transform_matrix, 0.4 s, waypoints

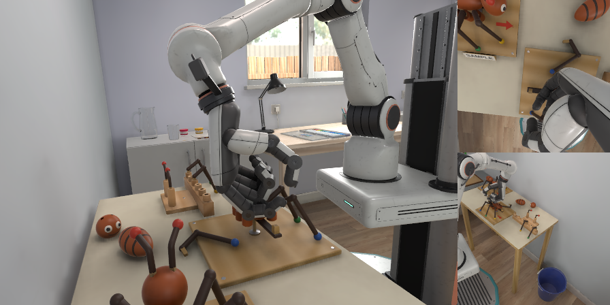R 429 339 820, -83 29 -48, 46 -13 -88, 7, tips 24 46 155, 25 88 156, 9 60 104, -14 57 94, -30 56 85. Base. Camera 582 763 992, -12 -97 -21, -99 13 -5
matrix: 0.312 0.464 -0.829 0.429 0.950 -0.126 0.286 0.339 0.028 -0.877 -0.480 0.820; gripper: 0.007; thumb: 0.024 0.046 0.155; index: 0.025 0.088 0.156; middle: 0.009 0.060 0.104; ring: -0.014 0.057 0.094; little: -0.030 0.056 0.085
base: 0.000 0.000 0.000

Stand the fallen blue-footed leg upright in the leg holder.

matrix: 0.029 0.572 -0.819 0.453 0.933 0.278 0.227 0.331 0.358 -0.772 -0.526 0.809; thumb: 0.025 0.045 0.155; index: 0.025 0.087 0.156; middle: 0.009 0.062 0.106
